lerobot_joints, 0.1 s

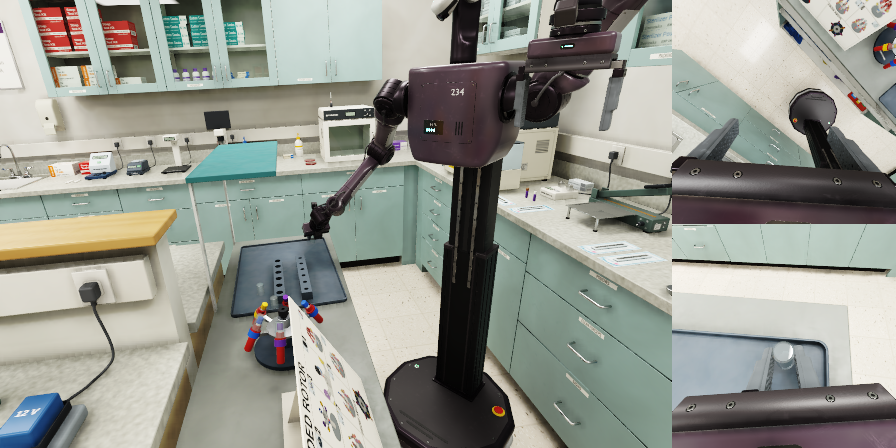R joints -40 32 12 80 15 -65 107, 103 -640 35, -31 -64 -70, -90 43 0, 24. L joints -8 144 20 100 -84 54 117, 421 353 608, 0 0 -100, 0 -100 0, 110. Torso joints 942. Base. Camera 1098 518 684, -66 -66 -36, -70 72 -5
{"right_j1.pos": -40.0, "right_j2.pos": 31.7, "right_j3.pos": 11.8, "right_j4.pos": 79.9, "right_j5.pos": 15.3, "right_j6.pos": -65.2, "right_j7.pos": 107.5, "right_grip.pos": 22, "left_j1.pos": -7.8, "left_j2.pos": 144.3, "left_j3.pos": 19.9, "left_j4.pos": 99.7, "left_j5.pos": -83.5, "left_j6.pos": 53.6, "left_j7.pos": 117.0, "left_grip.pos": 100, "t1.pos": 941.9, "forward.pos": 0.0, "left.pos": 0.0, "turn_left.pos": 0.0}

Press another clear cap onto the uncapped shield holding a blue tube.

{"right_j1.pos": -40.9, "right_j2.pos": 31.8, "right_j3.pos": 12.3, "right_j4.pos": 81.6, "right_j5.pos": 15.3, "right_j6.pos": -66.0, "right_j7.pos": 107.1, "right_grip.pos": 14, "left_j1.pos": -7.7, "left_j2.pos": 144.2, "left_j3.pos": 19.9, "left_j4.pos": 99.7, "left_j5.pos": -83.5, "left_j6.pos": 53.6, "left_j7.pos": 117.0, "left_grip.pos": 100, "t1.pos": 942.0, "forward.pos": 0.0, "left.pos": 0.0, "turn_left.pos": 0.0}
